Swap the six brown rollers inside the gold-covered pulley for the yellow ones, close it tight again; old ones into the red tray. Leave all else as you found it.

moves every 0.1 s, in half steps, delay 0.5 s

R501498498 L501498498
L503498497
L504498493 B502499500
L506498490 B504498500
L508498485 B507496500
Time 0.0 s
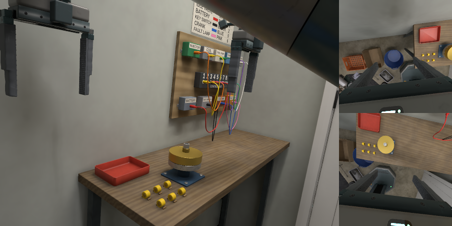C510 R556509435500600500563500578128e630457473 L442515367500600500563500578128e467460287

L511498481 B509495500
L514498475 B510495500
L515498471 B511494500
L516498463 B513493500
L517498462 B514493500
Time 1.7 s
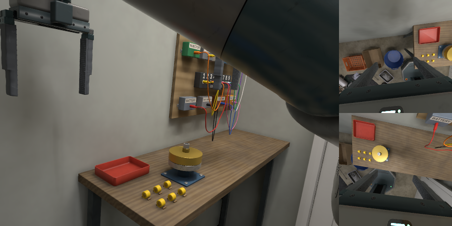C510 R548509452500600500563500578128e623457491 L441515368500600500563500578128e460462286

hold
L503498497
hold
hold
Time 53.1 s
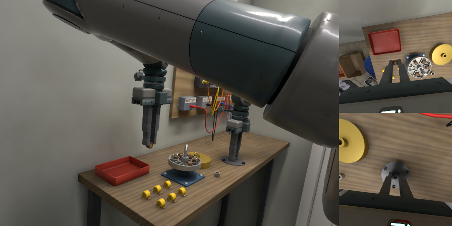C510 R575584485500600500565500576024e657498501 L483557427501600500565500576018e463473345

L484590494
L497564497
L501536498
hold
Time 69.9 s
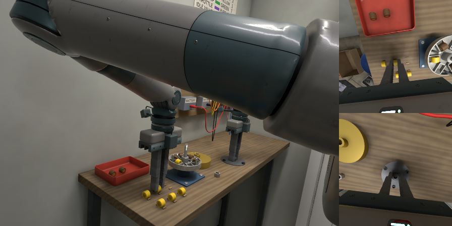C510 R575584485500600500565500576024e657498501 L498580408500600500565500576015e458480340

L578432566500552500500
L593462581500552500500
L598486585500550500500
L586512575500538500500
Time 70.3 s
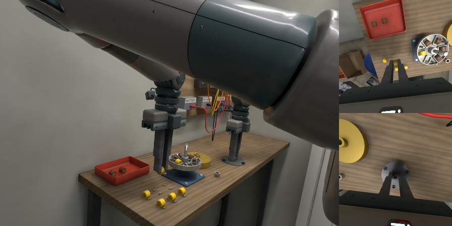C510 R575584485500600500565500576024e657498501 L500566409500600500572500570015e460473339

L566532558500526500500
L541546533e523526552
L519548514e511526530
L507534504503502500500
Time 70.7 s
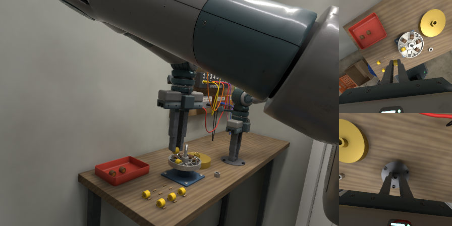C510 R576584485500600500565500576024e657498501 L513555421500600500589500545015e468466352

L503518500
hold
hold
hold
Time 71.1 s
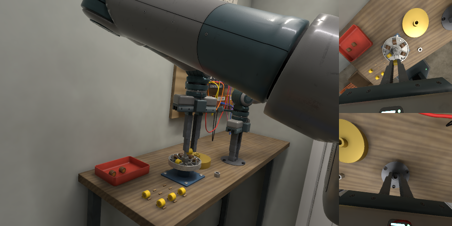C510 R576584485500600500565500576024e657498501 L521561429500600499594500534015e473470363

L500506497
L500514497500502500500
L501520496
L503522497
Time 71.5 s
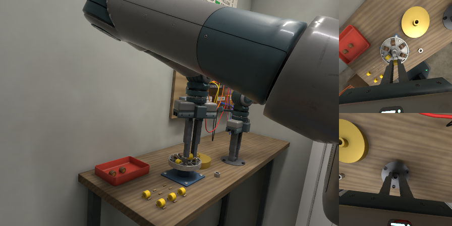C510 R575584485500600500565500576024e657498501 L522564429500600500594500534015e473471363

L503524497
L501526498
hold
hold
L500502497
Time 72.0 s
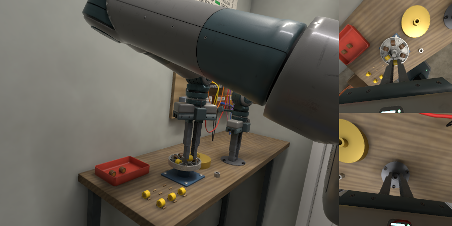C510 R576584485500600500565500576024e657498501 L522565429500600500594500533015e473473364

hold
hold
L500498497500500500503
L501496498
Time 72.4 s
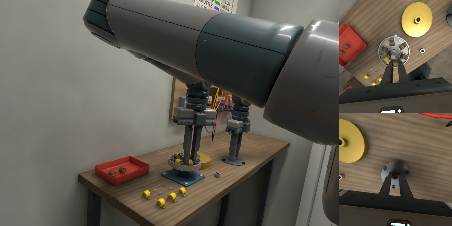C510 R576584485500600500565500576024e657498501 L522570429500600500594500533015e473475365

L501484498
L501470498
L501446498
L504430498500504500500
L521428497500526500500
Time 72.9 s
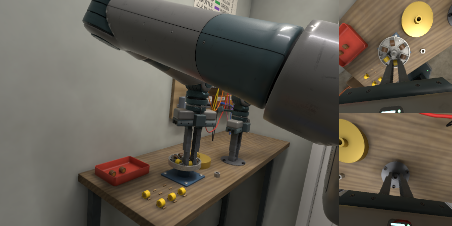C510 R576584485500600500565500576024e657498501 L522570429500600500594500533018e473476365

L536440502500552500507e516476509
L541470520500578500500e522502530
L533500542500588500500e524526545
L519532543500570500500e517544544
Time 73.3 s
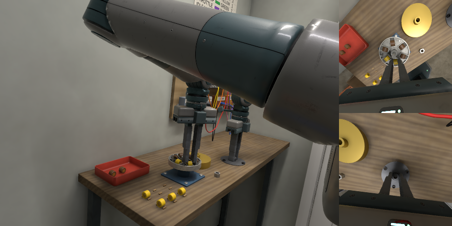C510 R575584485500600500565500576024e657498501 L522565429500600500594500533017e473472364

L508552531e509548535
L501560511
L499558502
L500546497
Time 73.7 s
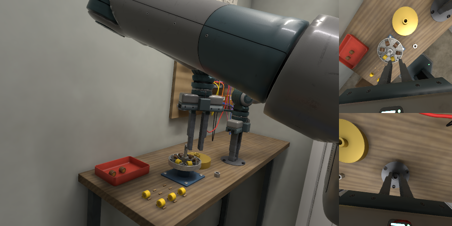C510 R576584485500600500565500576024e657498501 L527557431500600500600500506025e476470367

L500530497
L501516498
L501506498500500500490
hold
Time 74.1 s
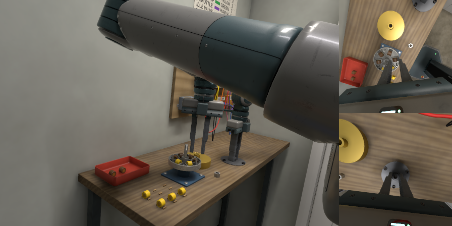C510 R576584485500600500565500576024e657498501 L528564436500600500598500482025e477477371

hold
hold
L500500497501500498495
hold
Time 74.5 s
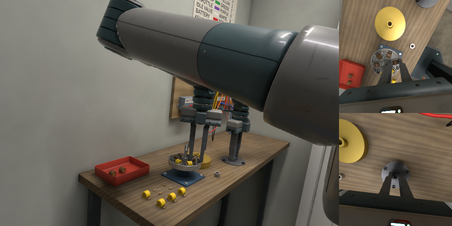C510 R576584485500600500565500576024e657498501 L528570436500600500598500482023e477480372

hold
hold
L500488497
L500472497
L500446497
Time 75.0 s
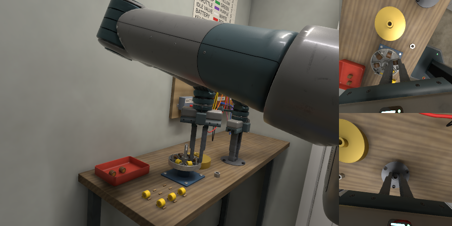C510 R575584485500600500565500576024e657498501 L528570436500600500598500482018e477480371

L500424497
L491402498500498500500e506446484
L477394499500492500500e504440477
L439414503500474500500
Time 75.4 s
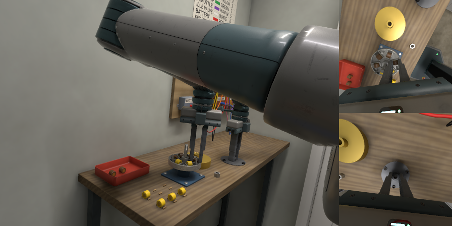C510 R576584485500600500565500576024e657498501 L528569436500600500598500482018e477479371

L401448504500452500500
L368484505500430500500
L353506504500416500500
L352524506499410502500e469516462
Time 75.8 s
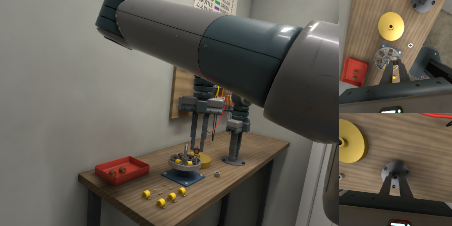C510 R576584485500600500565500576024e657498501 L527558436500600500598500482018e477475370

L354536506499408502500e474522472
L357548506500410503500e477528480
L361558504502414501500e476540482
L378578503502430501500e480552493
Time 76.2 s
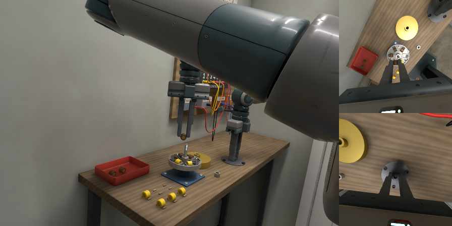C510 R576584485500600500565500576024e657498501 L513550437501600500600499508018e474469363

L401596501502448501500
L436608500500470503500
L466608499
L487588499
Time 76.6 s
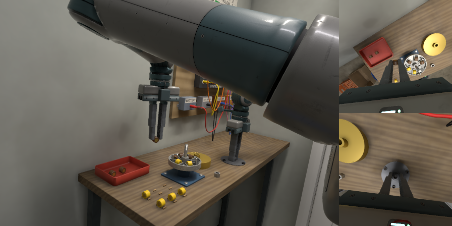C510 R576584485500600500565500576024e657498501 L487557438501600499581500559018e468474357

L498562499502498501500
L500534497
hold
hold
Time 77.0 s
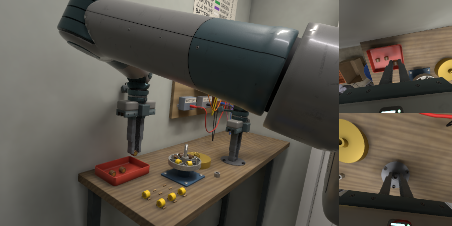C510 R575584485500600500565500576024e657498501 L474573439500600499565500576018e466483357

hold
hold
L501498498500500500510
L501492498500500500506
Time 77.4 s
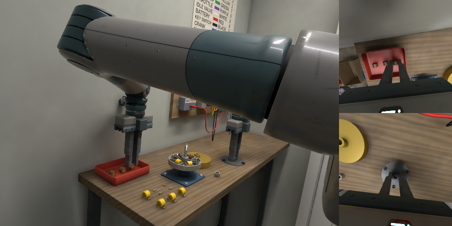C510 R576584485500600500565500576024e657498501 L474581439500600500565500576018e465488358

L501474498e504484501
L504452493e502470494
L512436468e494454473
L525430437500500500503e484446449
L540448402e472450423
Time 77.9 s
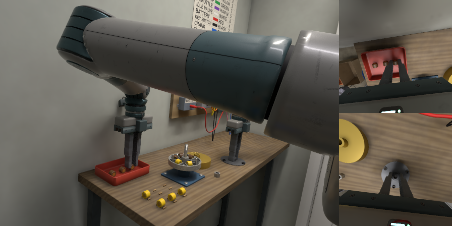C510 R575584485500600500565500576024e657498501 L474581439500600500565500576028e465489358

L550468379e467458407
L555486364e466468402
L557496359e469474401
L558506360e472482404
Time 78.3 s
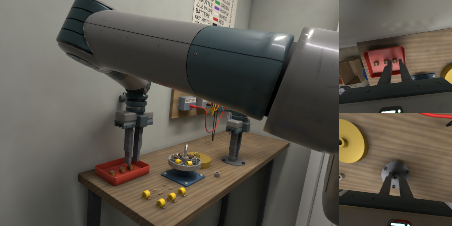C510 R575584485500600500565500576024e657498501 L474576438500600500565500576024e465484357

L555516367e477490417
L541532401
L525540437
L512534471
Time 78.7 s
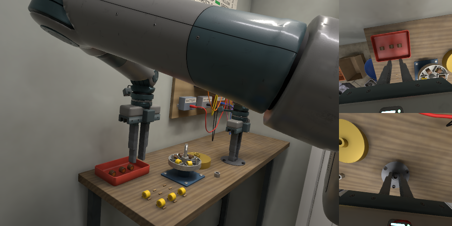C510 R576584485500600500565500576024e657498501 L481569422499600500565500576027e461477343

L506522487
hold
L501502496
hold
